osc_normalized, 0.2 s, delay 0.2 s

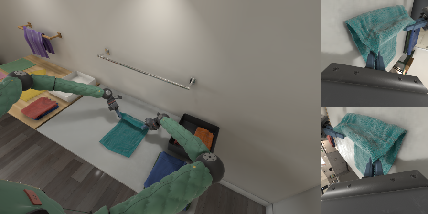R 818 -54 69, -16 69 -71, 39 -62 -68, 4. L 818 167 68, -17 -68 -71, -40 -61 68, 4. Base. Camera 202 -422 1011, 66 26 -70, 45 -89 9

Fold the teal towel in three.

[-0.035, -0.002, -0.016, 0.000, 0.000, 0.000, 0.89, -0.028, -0.004, -0.017, 0.000, 0.000, 0.000, 0.89, 0.000, 0.000, 0.000]
